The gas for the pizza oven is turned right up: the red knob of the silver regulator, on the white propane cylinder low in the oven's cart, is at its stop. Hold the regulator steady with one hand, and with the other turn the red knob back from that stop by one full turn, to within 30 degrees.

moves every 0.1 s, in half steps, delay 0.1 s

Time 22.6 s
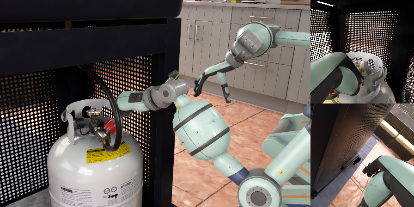C520 R547584499500600500416500555096t515488623i521606624m504606625r487607622e608538558 L478590469484577562597523497000t518437614i514428627m507455562r490457556e562610400

L521500515
L519500516
L519500516
hold
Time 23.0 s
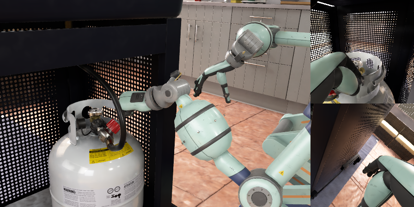C520 R547584499500600500416500555096t515488623i521606624m504606625r487607622e608538558 L479590469484577562597523498000t518437614i514428627m507455562r490457556e562610400

hold
hold
hold
L516500513
L519500514
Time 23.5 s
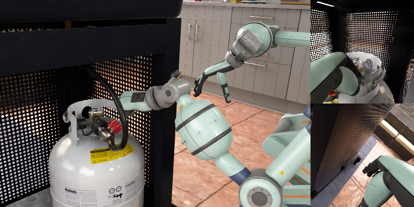C520 R547584499500600500416500555096t515488623i521606624m504606625r487607622e608538558 L480590469484577562597523498000t518437614i514428627m507455562r490457556e563611400

L521500513
L523500514
L523500514
L523500514
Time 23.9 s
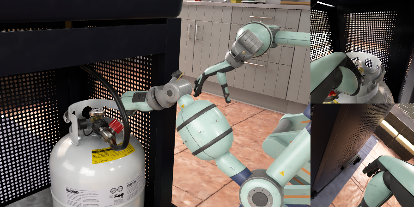C520 R547584499500600500416500555096t515488623i521606624m504606625r487607622e608538558 L481590470484577562597523498000t518437614i514427627m507455562r490457556e563611400

L523500514
L522500512
L522500512
L523500514
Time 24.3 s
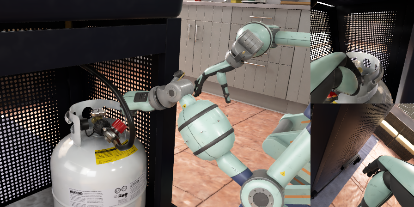C520 R547584499500600500416500555096t515488623i521606624m504606625r487607622e608538558 L482590470484577562597523498000t518437614i514427627m507455562r490457556e564611401

L525500514
L525500514
L525500514
L525500514
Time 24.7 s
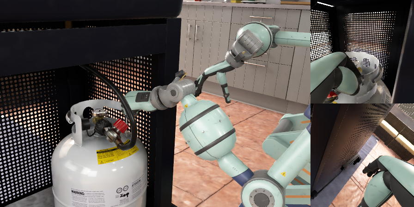C520 R547584499500600500416500555096t515488623i521606624m504606625r487607622e608538558 L483590470484577562597523498000t519436613i514426627m507455562r490457556e564612401

L523500514
L522500512
hold
hold
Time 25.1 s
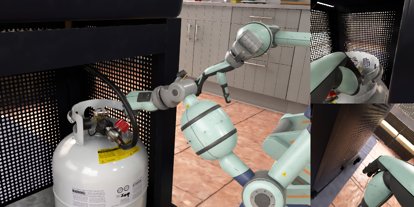C520 R547584499500600500416500555096t515488623i521606624m504606625r487607622e608538558 L484590470484577562597523498000t519436613i514426627m507455562r490457556e565612401

L518500512
hold
hold
L518500512
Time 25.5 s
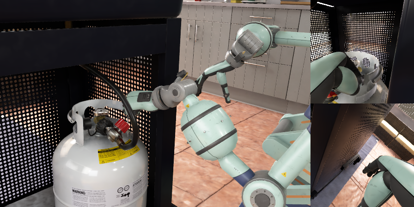C520 R547584499500600500416500555096t515488623i521606624m504606625r487607622e608538558 L484590471484577562597523498000t519436613i514426627m507455562r490457556e565612401

L519500514
L518500517
L518500518
L519500520
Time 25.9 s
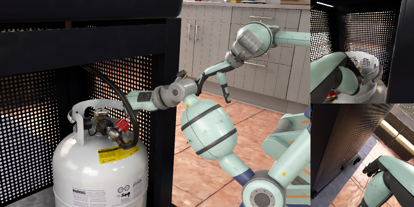C520 R547584499500600500416500555096t515488623i521606624m504606625r487607622e608538558 L484590471483577562597523498000t519436613i513426627m507455562r490457556e565612401

L519500520
L519500520
L519500520
hold
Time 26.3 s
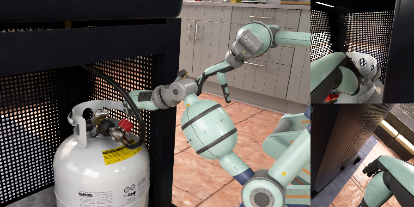C520 R547584499500600500416500555096t515488623i521606624m504606625r487607622e608538558 L484590472483577562597523498000t519437614i514426627m507455562r490457556e565612402

hold
hold
hold
L501498502500500500500
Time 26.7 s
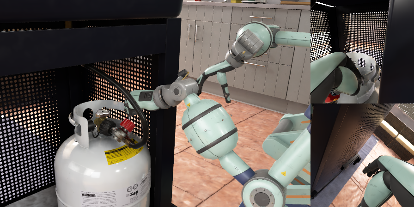C520 R547584499500600500416500555096t515488623i521606624m504606625r487607622e608538558 L485590472483577562597523498000t519437614i514427627m507455562r490457556e565612402

hold
Lt500490493
L506500504t499488492i509546479
L500500500500500500500t500487492
hold
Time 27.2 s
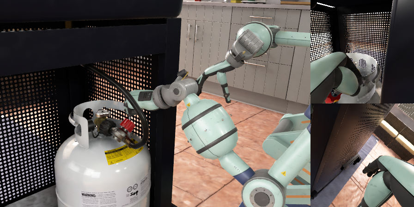C520 R548584499500600500416500555096t515488623i521606624m504606625r487607622e608538558 L484590472482577561597523499000t520440616i514431627m507455562r490457556e565612402

hold
Lt500485490
L500500500500500500500
hold
hold
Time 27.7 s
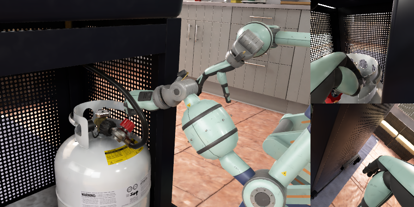C520 R548584499500600500416500555096t515488623i521606624m504606625r487607622e608538558 L484590471481577561597524500000t521441616i514432627m507455562r490457556e565612402

Lt499484489i508543480
hold
Lt499491494i504526492
Lt500499500i500503500
Lt500501500i500499500
hold
Lt500501499i500500499
Lt500501500
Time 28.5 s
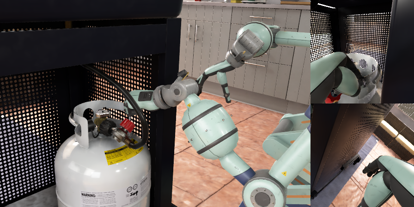C520 R548584499500600500416500555096t515488623i521606624m504606625r487607622e608538558 L484590471481577561597524500000t520443617i514429627m507455562r490457556e565612402

Lt500504500i500497499
Lt497522506i501496499m500501505r500502504
Lt496528507i501494499m500500507r500503506
Lt496529506i501494499m500499507r500503507
Lt497522503i500493500m500500506r500501506
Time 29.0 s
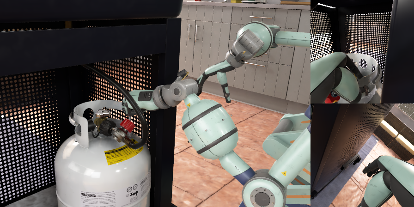C520 R548584499500600500416500555096t515488623i521606624m504606625r487607622e608538558 L484590471481577561597524500019t516472624i515422625m507455569r490460562e565612402

Lt498518501i500492500m500501505r500500504
Lt499513500r500499503
Lt500508500i500497500m500500502
Li500501500
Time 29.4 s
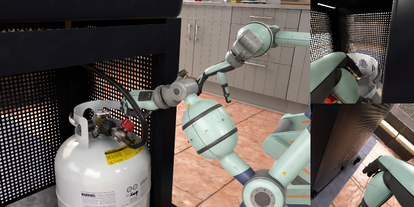C520 R548584499500600500416500555096t515488623i521606624m504606625r487607622e608538558 L484590471481577561597524500036t515487624i515415625m507456573r490460566e565612402

Li500502500
L498500501499504498500
L497496503501506497500
L497492499501502497500
L501488487
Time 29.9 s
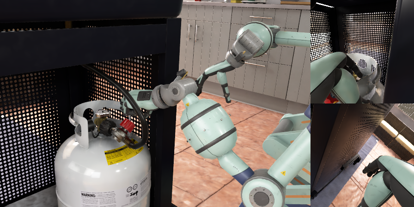C520 R548584499500600500416500555096t515488623i521606624m504606625r487607622e608538558 L483589472484577562597523497037t515489624i515417625m507456574r490460566e564611402

L504484477
L506484472
L508484473
L508484473
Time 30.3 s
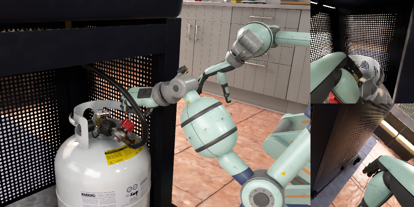C520 R548584499500600500416500555096t515488623i521606624m504606625r487607622e608538558 L484586467484577562597522498037t515489624i515417625m507456574r490460566e563611399

L514486475500496496500
L522494480502492484500
L536500481508486471500
L549504478509480459500
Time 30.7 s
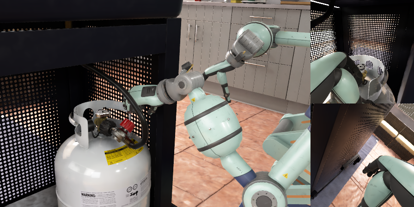C520 R548584499500600500416500555096t515488623i521606624m504606625r487607622e608538558 L489584462487577562599515502037t515489624i515417625m507456574r490460566e564611399

L556508473511476452500
L560512471512476450500e499500503
L561516471511476448500e494498481
L561518471511476448500e492496464
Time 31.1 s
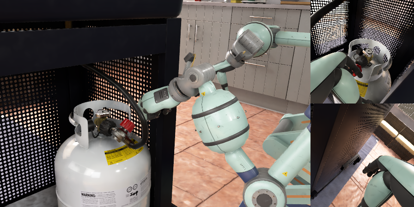C520 R548584499500600500416500555096t515488623i521606624m504606625r487607622e608538558 L502586456502573568596479519037t515489624i515417625m507456574r490460566e565612400

L561518471511476448500e488488429
L561520469513476447500e487480393
L560522467514478449500e495478392
L560524467514478449500e510484409
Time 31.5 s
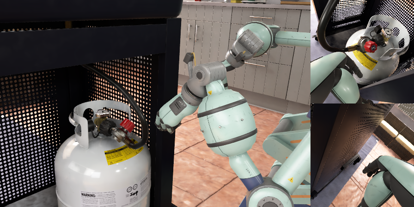C520 R548584499500600500416500555096t515488623i521606624m504606625r487607622e608538558 L516589450515563576576443531037t515489624i515417625m507456574r490460566e563609382

L558524468516478448500e525490425
L557522466516478448500e536492425
L557522464518480449500e547490420
L553520461521482450500e560486415
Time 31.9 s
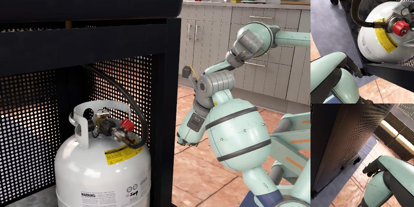C520 R548584499500600500416500555096t515488623i521606624m504606625r487607622e608538558 L529593443522546586544417533037t515489624i515417625m507456574r490460566e571607365

L546518455526482453500e575482413
L536518451532484457500e588478414
L524518447539488463500e595486437
L504514442544490471500e593506479
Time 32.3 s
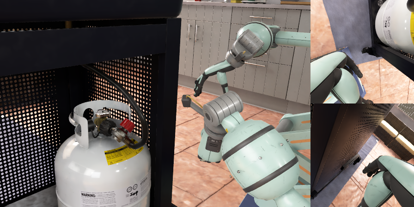C520 R548584499500600500416500555096t515488623i521606624m504606625r487607622e608538558 L538596433522519596509402517037t515489624i515417625m507456574r490460566e590603348

L485510437549492482500e580522515
L465508436554496495500
L448506441554500506500
L431504448553500513500
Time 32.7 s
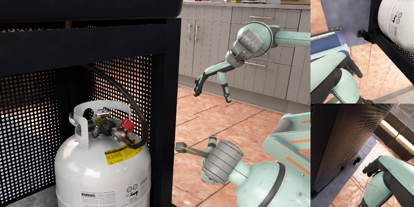C520 R548584499500600500416500555096t515488623i521606624m504606625r487607622e608538558 L533597419517479596499402479037t515489624i515417625m507456574r490460566e601608353

L431502457545500514500
L445502471532500511500
L463500485518500508500e471500508
L483500494508500503500e486496497
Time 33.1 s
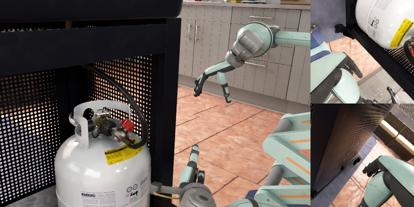C520 R548584499500600500416500555096t515488623i521606624m504606625r487607622e608538558 L520596410521454586508413451037t515489624i515417625m507456574r490460566e593610358

hold
hold
L501500502
Rm500499500
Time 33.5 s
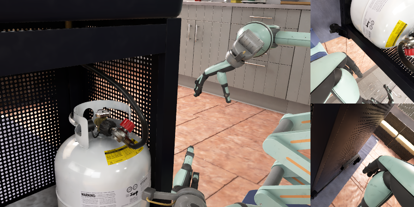C520 R548584499500600500416500555096t515488623i521606624m504606625r487607622e608538558 L519596410521452585509414450037t515489624i515417625m507456574r490460566e593610358

Ri498500500m500488501r500494501
Ri496500500m500457488r500467498
Ri495500500m502442464r502438474
Rm502455454r502444453
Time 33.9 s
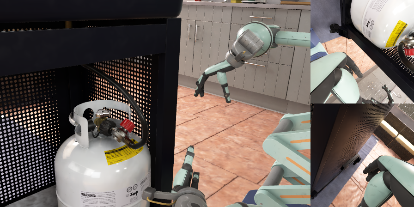C520 R548584499500600500416500555082t515488623i517606624m504564613r486571618e608538558 L519596410521452585509414450037t515489624i515417625m507456574r490460566e593610358

Ri498500500m502479465r504469450
Rr502492472
Rm500498493
Rm500500495r500500495
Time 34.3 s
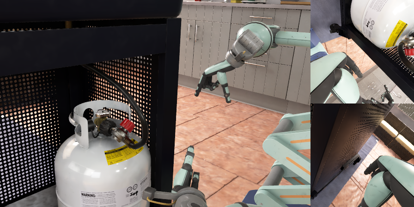C520 R548584499500600500416500555072t515488623i516605624m506543578r490539570e608538558 L519596410521452585509414450037t515489624i515417625m507456574r490460566e593610358

Lt500501500m500500501
Lt500505501i501494501m499500510r500501504
Lt500513501i503488501m498489532r500501521
Lt500519499i505480499m497460547r498478548
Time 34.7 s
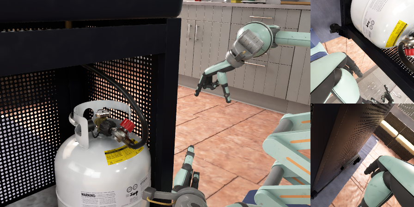C520 R548584499500600500416500555072t515488623i516605624m506544574r490540566e608538558 L519596410521452585509414450046t515494625i516411626m506456587r490461572e593610358

Lt500518498i505486499m498447540r497442551
Li503490498m499451520r497440533
Lm500472503r500458508
Lm500487499r500480498
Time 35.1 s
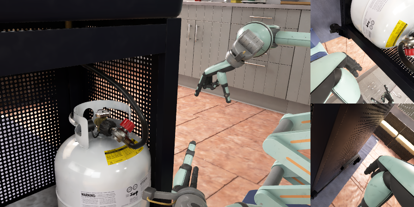C520 R548584499500600500416500555072t515488623i516605624m506544574r490540566e608538558 L519596410521452585509414450096t515512623i521395625m504399626r487403623e593610358

hold
Re498484501
Re499456498
R499500498e501426497
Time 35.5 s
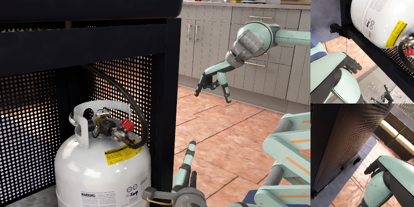C520 R548584499500600500417500555072t515488623i516605624m506544574r490540566e608534558 L519596410521452585509414450096t515512623i521395624m503394625r487394622e593610358

Re501418491
Re504418488
Re503418481
R500500500e503420475
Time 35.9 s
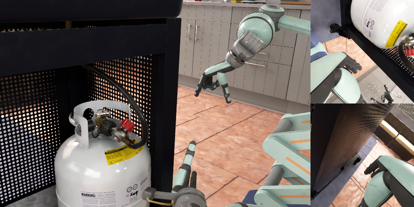C520 R548584499500600500417499555072t515488623i516605624m506544574r490540566e608516555 L519596410521452585509414450096t515512623i521395624m503394625r487394622e593610358

Re503422471
Re505424465
Re505426459
R500500500e504428453
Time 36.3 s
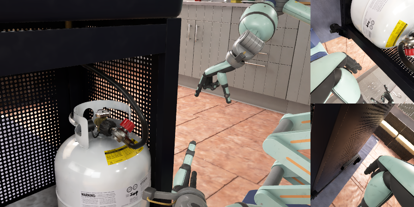C520 R548584499500600500417500555072t515488623i516605624m506544574r490540566e609499547 L519596410521452585508414450096t515512623i521395624m503394625r487394622e593610358

Re506428446
R500502500e506434441
Re507438437
Re506440431
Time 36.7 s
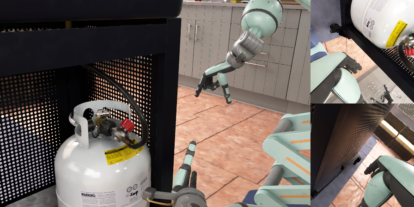C520 R548584499499600500417499555072t515488623i516605624m506544574r490540566e610485535 L519596410521452585508414450096t515512623i521395624m503394625r487394622e593610358

Re507446426
Re508452423
R500500500499500498500e508458419
Re506464415
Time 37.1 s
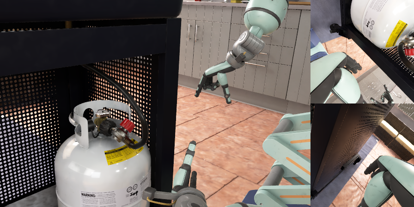C520 R548584499500600500417500555072t515488623i516605624m506544574r490540566e612474518 L519596410521452585509414450096t515512623i521395624m503394625r487394622e593610358

R498502501e507470411
Re508478408
R497502493494504500500t500503501i500497501e504488446 L496500502t500497501i500503501m501503500r500503500
R495504476475512502500t500506502i500494502 L491500504497500499500t500494501i500506501m501506500r500507500
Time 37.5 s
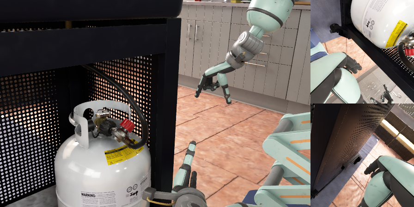C520 R547584498500600498417501556071t515488623i516605624m506544574r490540566e613470501 L519596410521452585508414450096t515512623i521395625m504395625r487394622e593610358

R489506457453522502500t500509501i500491501 L485500506494500496500t500491501i500509501m500509500r500509500
R483506442434534503500t500511501i500490501 L479500506493502494500t500490501i501510500m500510500r500510500
R479500433425540501500t500511500i500490500 L475498508495502493500t500490500i501510500m500511500r500510500
R479496433422542495500t500510500i500490500e489538580 L475498508494500491500t500489500i500510500m500511500r500511500
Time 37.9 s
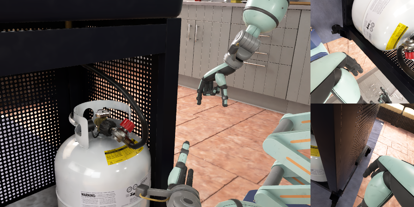C520 R543584483491586450434533568050t515502625i516591626m506544574r490540566e611474516 L515596412520455587504412454074t515498625i521409626m504408625r487408622e588608357

R479492433420544489500t499510500i499489500 L475498508493500492500t500489500i500511500m500511500r500511500
R479490433421544487500t499506500i499496500 L473498509493500492500t500489500i500511500m500511500r500511500
R479488437422544482500t500508500i500493500m500500499r500500499 L473498509493500492500t500490500i500509500m500510500r500506500
R482488440422542478500t500498500i500500499m501500500 L475500508494502491500t500492500i500503500m500502500r500505500
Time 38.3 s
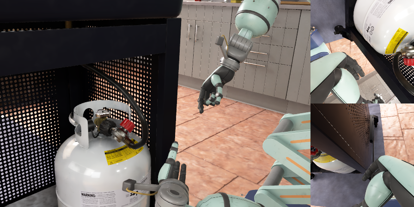C520 R539581468478552418458571556039t515510625i515584626m506544574r490540566e608485532 L510596413518458589499409458051t515487625i521421626m504420625r487419622e582606356

R481488443423540475500t501500500i500497500 L474500506494502491500t500502500i500501500m500501500r500501500
R480488446426540472500t500502500i500499500m500500501 L474500506494500491500t500501500i500502500m500502500r500503500
R479488448426538467500t501513499i501486499m500500499r500500499 L474502504494500491500t500499500m500501500
R478488453425538466500t500499500i500499500m499500500r500500501 L474504504494502491500t501483498i500509499m500504499
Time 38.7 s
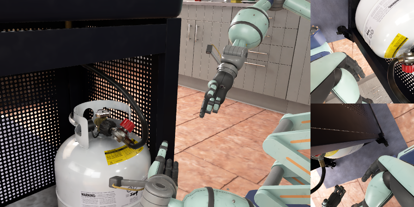C520 R534577456457509410488598515032t515514625i515578625m506544574r490540565e604504544 L504596414516461590493408461048t515485625i521423626m504422625r487422622e576603356

R478490457427538463500t500499500r500500501 L475506502494504490500t500499500i500501500m500501500
R475490460428536460500t499499500i499504500m500500501 L476508499495504489500t500501500i500498500
R474494463427534459500t500500499i500502500 L476510495497502488500i500496500
R472496468429534458500i500501500 L479514496497502488500
